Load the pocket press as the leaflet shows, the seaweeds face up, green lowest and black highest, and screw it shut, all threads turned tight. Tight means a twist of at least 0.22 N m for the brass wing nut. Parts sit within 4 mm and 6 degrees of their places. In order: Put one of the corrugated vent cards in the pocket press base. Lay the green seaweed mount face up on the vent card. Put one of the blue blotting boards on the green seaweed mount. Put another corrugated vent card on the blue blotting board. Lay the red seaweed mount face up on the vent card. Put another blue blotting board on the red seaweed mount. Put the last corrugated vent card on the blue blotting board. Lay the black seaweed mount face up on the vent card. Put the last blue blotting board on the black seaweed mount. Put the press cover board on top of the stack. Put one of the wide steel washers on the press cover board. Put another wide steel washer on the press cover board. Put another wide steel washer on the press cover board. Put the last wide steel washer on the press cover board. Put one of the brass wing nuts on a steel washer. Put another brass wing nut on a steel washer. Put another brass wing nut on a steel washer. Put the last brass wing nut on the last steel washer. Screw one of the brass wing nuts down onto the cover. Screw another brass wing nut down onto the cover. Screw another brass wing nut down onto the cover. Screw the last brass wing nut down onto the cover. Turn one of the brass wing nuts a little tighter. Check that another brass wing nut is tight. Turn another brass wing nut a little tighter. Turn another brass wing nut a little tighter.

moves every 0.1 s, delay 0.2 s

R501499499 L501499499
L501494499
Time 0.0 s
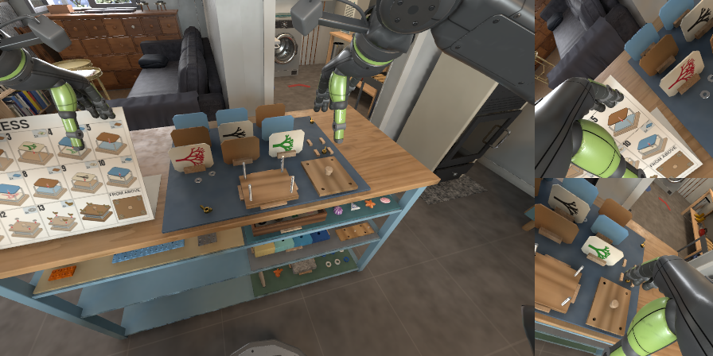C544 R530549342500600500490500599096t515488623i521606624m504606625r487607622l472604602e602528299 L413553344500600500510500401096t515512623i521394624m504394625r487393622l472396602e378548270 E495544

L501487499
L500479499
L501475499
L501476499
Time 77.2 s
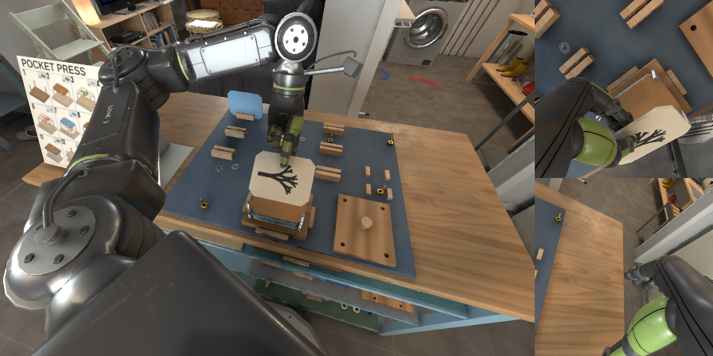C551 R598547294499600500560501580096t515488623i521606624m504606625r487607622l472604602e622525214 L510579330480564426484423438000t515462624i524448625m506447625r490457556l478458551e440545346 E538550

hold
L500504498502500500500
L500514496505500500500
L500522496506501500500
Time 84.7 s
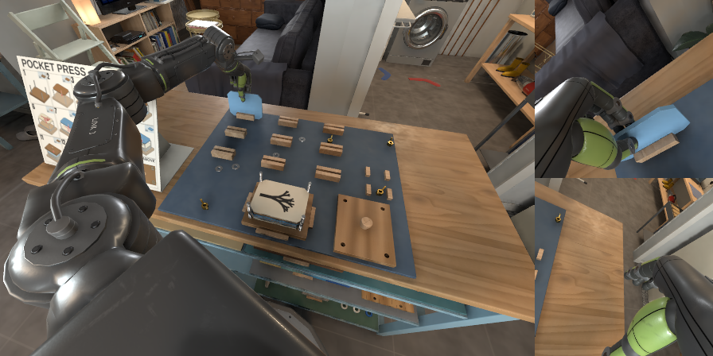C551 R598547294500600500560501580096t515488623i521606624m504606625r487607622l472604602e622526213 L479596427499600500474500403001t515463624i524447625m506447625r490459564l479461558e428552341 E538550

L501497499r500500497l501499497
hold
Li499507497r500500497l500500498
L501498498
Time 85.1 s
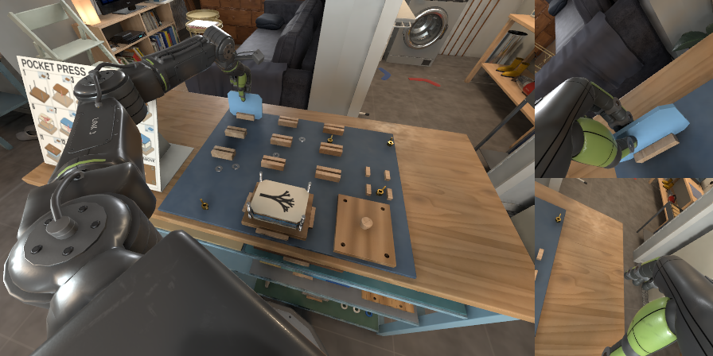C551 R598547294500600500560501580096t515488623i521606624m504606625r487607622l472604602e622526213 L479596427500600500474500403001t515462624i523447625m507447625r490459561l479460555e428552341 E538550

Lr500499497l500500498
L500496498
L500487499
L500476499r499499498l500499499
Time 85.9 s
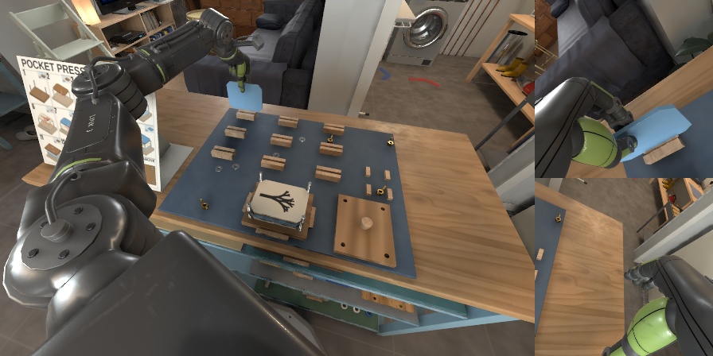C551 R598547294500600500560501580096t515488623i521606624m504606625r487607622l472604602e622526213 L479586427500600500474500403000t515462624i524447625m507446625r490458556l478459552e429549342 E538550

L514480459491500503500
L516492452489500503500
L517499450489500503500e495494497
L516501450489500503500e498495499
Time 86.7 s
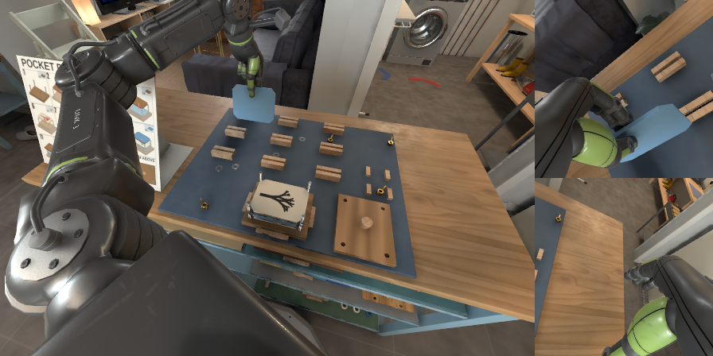C551 R598547294499600500560501580096t515488623i521606624m504606625r487607622l472604602e622525213 L490575393493597475475474407000t515462624i524447625m507447625r490457555l478458551e427544341 E538550

L517501449488500504500
L517502449487500503500
L516503449486500503500e508497503
L516504449486500504500
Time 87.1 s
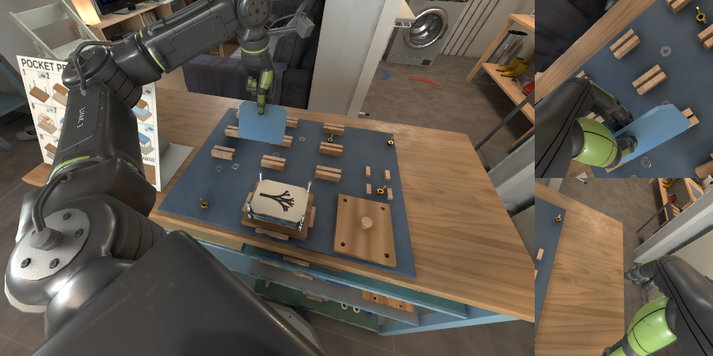C551 R598547294499600500560501580096t515488623i521606624m504606625r487607622l472604602e622525214 L499576368488589457477455414000t515462624i524447625m507447625r490457555l478458551e430543342 E538550

L515504449485500504500
L515505449484500504500
L514506451484500504500
L513506454485500504500
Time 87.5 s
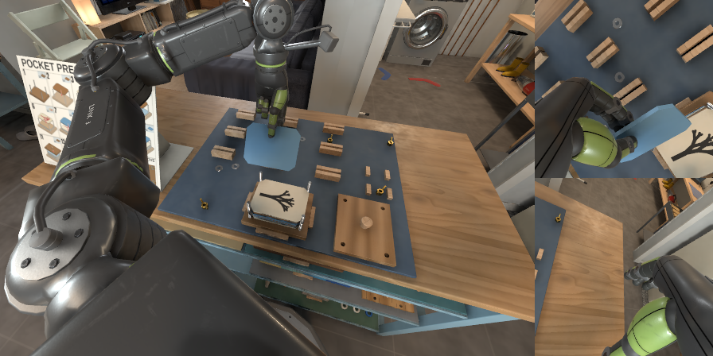C551 R598547294499600500560501580096t515488623i521606624m504606625r487607622l472604602e622525214 L505577346483578439480437425000t515462624i524447625m507447625r490457555l478458551e435543344 E538550

L509504464488500503500
L506502474492500502500
L503501487496499501500
L501500495
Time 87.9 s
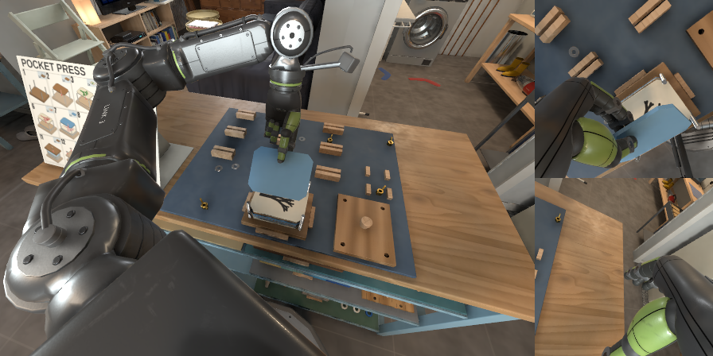C551 R598547294499600500560501580096t515488623i521606624m504606625r487607622l472604602e622525214 L509579330480566427483424437000t515462624i524447625m507447625r490457555l478458551e440545345 E538550

L500499499
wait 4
L500500500
hold
hold
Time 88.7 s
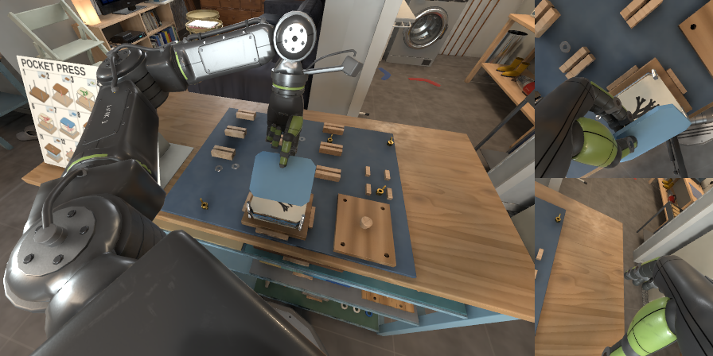C551 R598547294499600500560501580096t515488623i521606624m504606625r487607622l472604602e622525214 L510579329480565426483424438000t515462624i524447625m507447625r490457555l478458551e440545346 E538550

L499499499
hold
L499505498500501500500
L500515497501501501500
L500522496501501502500
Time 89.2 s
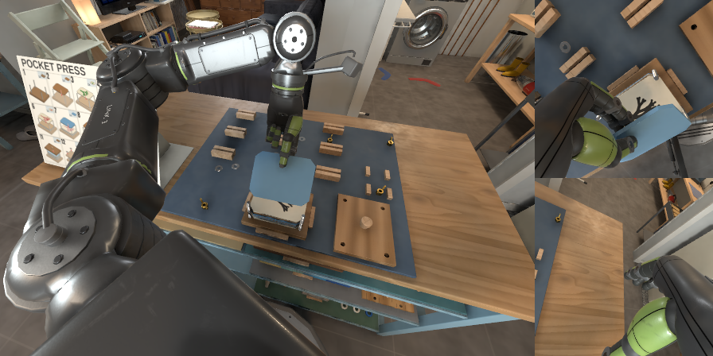C551 R598547294499600500560501580096t515488623i521606624m504606625r487607622l472604602e622525214 L510579330480565426483424438000t515462624i524447625m507447625r490457555l478458551e440545346 E538550

L499522496e499505500
L499518495
L498512494
L498507495
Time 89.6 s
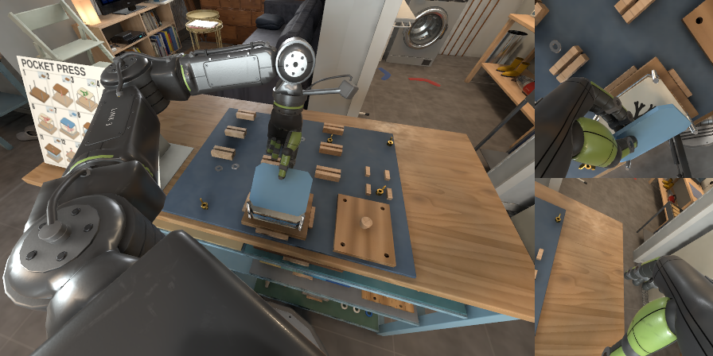C551 R598547294499600500560500580096t515488623i521606624m504606625r487607622l472604602e622526213 L509590328478565427484424437000t515462624i524447625m507447625r490457555l478458551e440548346 E538550

hold
L501501500t501494498i499503499m500504498
L502503503t501500500i500499500m500500501
L503507505t500502500i500498500m500498500
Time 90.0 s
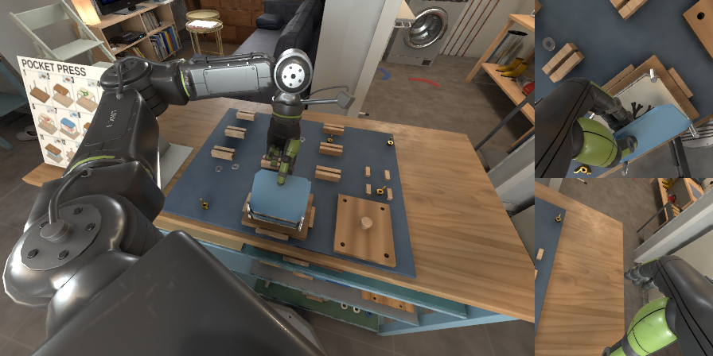C551 R598547294499600500560501580096t515488623i521606624m504606625r487607622l472604602e622526214 L509592327478565427484424437000t515462624i524447625m507447625r490457555l478458551e439549345 E538550

L503510506t500504500i500496500m500496500
L502512506501500500500t500506500i500492500m500491499r500501502l500501501
L501513506503500499500t500506500r500502506l501502505
L502511507505500498500t500502500m500495500r500501504l500501504
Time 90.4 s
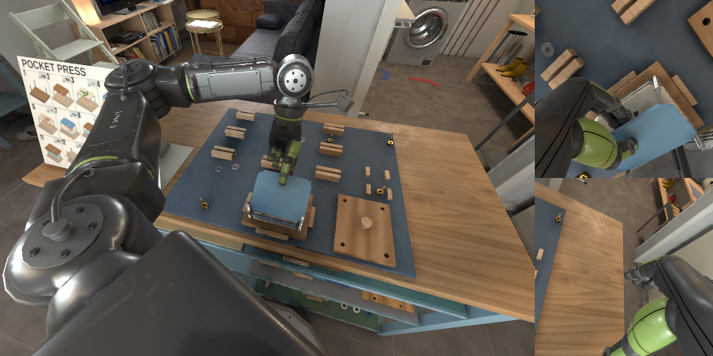C551 R598547294499600500560501580096t515488623i521606624m504606625r487607622l472604602e622526214 L510595330478565427484424437007t515465624i524444625m507444626r490457555l478458551e440550346 E538550

L502506508507500498500r500502504l501502504
L502503508508500498500r500501505l501501504
L502502507508500498500l501501504
L502501505506500498500m499499500r500499503
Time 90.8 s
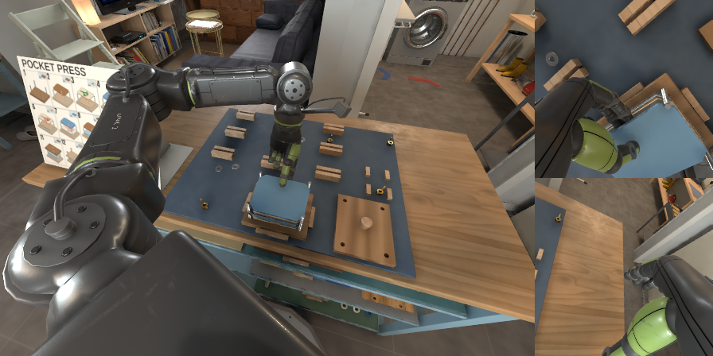C551 R598547294499600500560501580096t515488623i521606624m504606625r487607622l472604602e622526214 L511600334479571432482429431016t515469624i524438625m507438625r490460561l478461555e440552346 E538550

L501500503r500500502l500500502
hold
L499499499501500500500
hold
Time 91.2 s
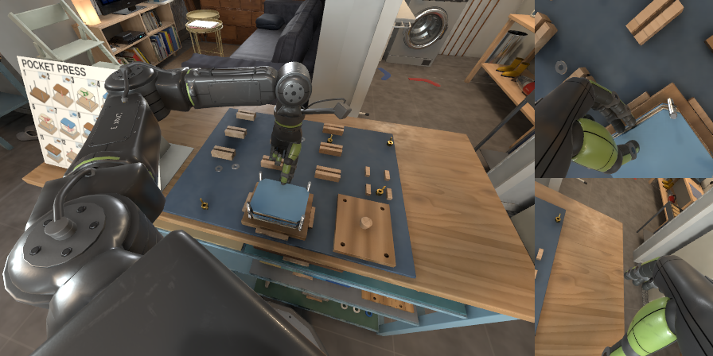C551 R598547294499600500560501580096t515488623i521606624m504606625r487607622l472604602e622526214 L512601336481575437481434427016t515469624i524438625m506437625r490460566l479461559e439551346 E538550

hold
hold
Ri501500500r500492501l500499501
Ri502500500m501500500r500462496l502480507
Rm502500500r502437471l505448498
